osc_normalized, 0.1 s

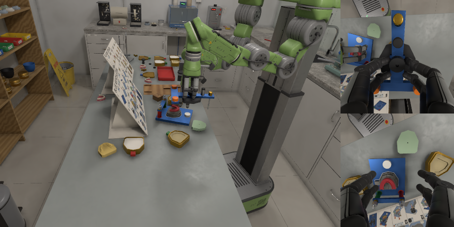R 526 4 141, 0 1 -100, 56 83 1, 91, tips 19 -54 147, 18 53 147, -18 53 147, -18 -53 147. L 610 184 282, 0 0 -100, 35 94 0, 25, tips 18 20 145, 18 -21 145, -18 -21 145, -18 20 145. Base. Camera 1002 921 710, -33 -77 -54, -93 36 5

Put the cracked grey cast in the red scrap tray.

[0.058, -0.110, 0.005, 0.000, 0.000, 0.000, -0.45, 0.000, 0.000, 0.000, 0.000, 0.000, 0.000, 0.000, 0.000, 0.000, 0.000, 0.000, 0.000, 0.000, 0.000, 0.000, 0.000, 0.000, 0.000, 0.83, 0.000, 0.000, 0.000, 0.000, 0.000, 0.000, 0.000, 0.000, 0.000, 0.000, 0.000, 0.000, 0.000, 0.000, 0.000]
